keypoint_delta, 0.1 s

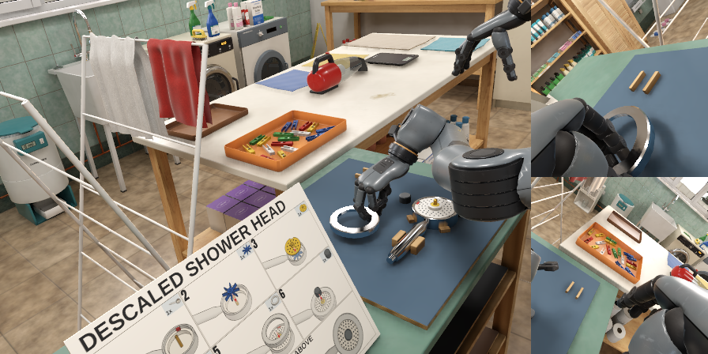R 445 319 1000, 0 100 0, -65 0 76, 96, tips 17 -13 122, 29 106 123, 6 107 125, -18 107 121. L 171 579 890, -6 100 -2, 93 6 36, 12, tips 16 -32 124, 25 -60 125, 6 -61 125, -13 -42 57. Base. Camera 633, -6 46 89, 99 13 0

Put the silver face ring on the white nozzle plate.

R500500500 L508472500490500495512501505t503483494i499509497m500508496r500499499 B500500500
